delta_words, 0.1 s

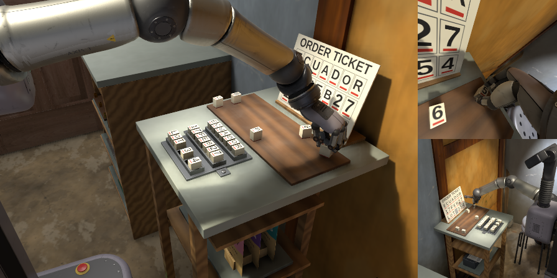R 246 425 603, 12 98 13, 76 0 -65, 11, tips 13 23 104, 13 56 105, 5 37 60, -9 34 54. Base. Camera 1261, -1 55 83, 100 2 0

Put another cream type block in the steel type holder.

R left 1 up 20 tipaway 0 close 11t500507499i500494499m500500497r500500499 B500500500
